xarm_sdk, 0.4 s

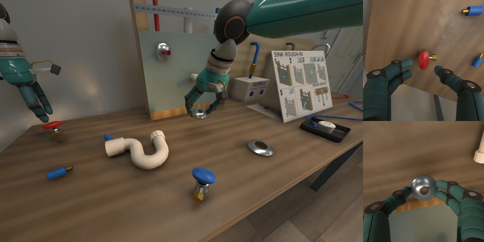R 543 -177 90, 36 6 -93, 1 100 7, 46, tips 0 -32 145, 12 31 146, -12 32 147. L 608 297 104, 0 2 -100, -86 -51 -1, 39, tips 0 29 145, 12 -28 146, -12 -28 147. Base. Head -14 30. Camera 196 -22 265, 84 -21 -50, -24 -97 0
right.set_servo_cartesian([543.4, -177.1, 90.1, 175.6, 20.7, 178.0])
right.set_gripper_position(309)
right.move_thumb(0.0, -31.7, 145.4)
right.move_index(11.5, 31.0, 146.3)
right.move_middle(-11.5, 31.6, 146.7)
left.set_servo_cartesian([608.2, 297.0, 104.1, -179.3, 0.7, -59.3])
left.set_gripper_position(266)
left.move_thumb(0.0, 28.8, 145.1)
left.move_index(11.5, -27.7, 146.5)
left.move_middle(-11.5, -27.8, 146.8)
base.move(0.0, 0.0, 0.0)
head.move(-14.0, 30.0)

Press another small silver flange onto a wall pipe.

right.set_servo_cartesian([576.5, -244.2, 155.6, 167.1, 46.8, 172.8])
right.set_gripper_position(211)
right.move_thumb(0.0, -19.4, 142.7)
right.move_index(11.5, 22.1, 144.5)
right.move_middle(-11.5, 21.6, 144.8)
left.set_servo_cartesian([608.6, 297.2, 104.6, -179.3, 0.7, -59.3])
left.set_gripper_position(263)
left.move_index(11.5, -27.4, 146.4)
base.move(0.1, 0.0, 0.0)
